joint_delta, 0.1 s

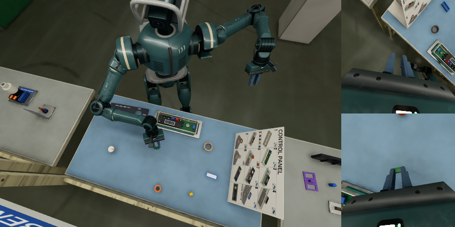R joints 53 42 -65 111 -136 86 58, 490 -167 925, 39 1 -92, 5 -100 1, 17. L joints 76 111 -57 132 -81 82 24, 307 421 1130, 36 0 -93, 1 -100 0, 18. Torso joints 451. Base. Camera 700 -105 1873, -39 6 -92, 21 98 -2

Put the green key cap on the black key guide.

R500500500500500500500493 L500500500500500500499500 B500511471
